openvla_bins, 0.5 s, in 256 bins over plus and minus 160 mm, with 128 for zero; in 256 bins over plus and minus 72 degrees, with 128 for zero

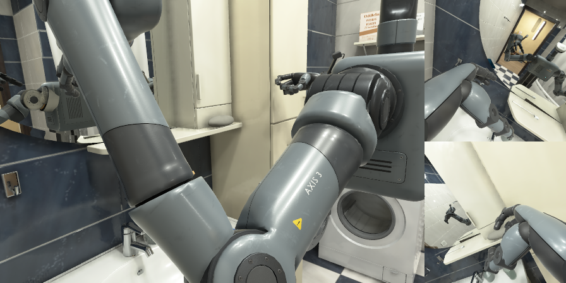R 239 -183 971, -85 43 -29, -45 -34 83, 23, tips 17 18 108, 26 73 109, 6 44 75, -13 40 67. L -202 -127 540, 4 29 96, 100 -6 -3, 96, tips 17 12 122, 29 -105 124, 6 -106 125, -18 -106 121. Camera 1395, -5 -98 -21

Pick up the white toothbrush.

44 178 83 147 103 126 55 128 133 125 128 130 129 128 128 128 128 128 129 128 128 128 128 128 128 255 128 128 128 128 128 128 128 128 128 128 128 128
